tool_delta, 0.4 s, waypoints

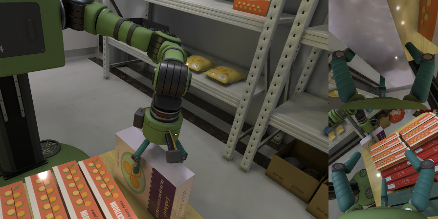R -268 200 185, 79 47 38, 51 -16 -85, 102. L 24 413 444, -5 100 4, -73 -1 -68, 102. Camera 1054, 6 51 86, 99 -12 0

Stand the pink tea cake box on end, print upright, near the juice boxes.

R500500500 L500500507500500500500
